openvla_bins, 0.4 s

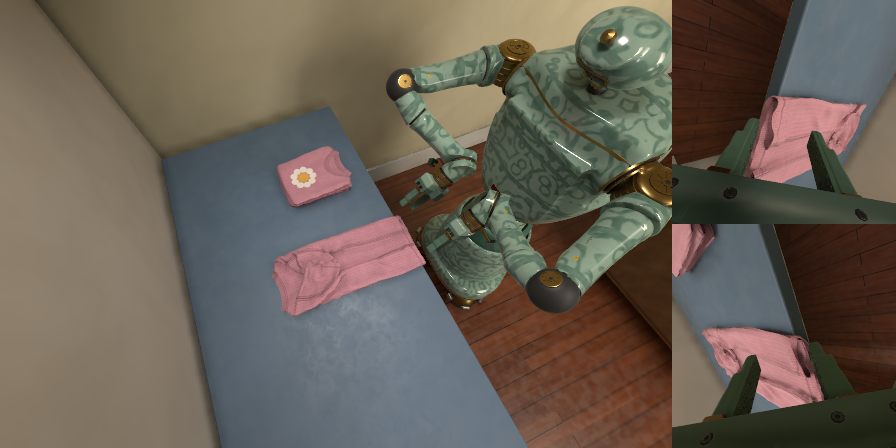R 244 -66 1051, -65 55 52, 70 16 70, 52. L 309 73 979, -63 59 51, -63 -1 -77, 52. Base. Camera 971, -2 -46 -89

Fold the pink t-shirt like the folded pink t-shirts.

128 139 128 133 111 121 122 125 129 133 117 128 140 121 128 128 128
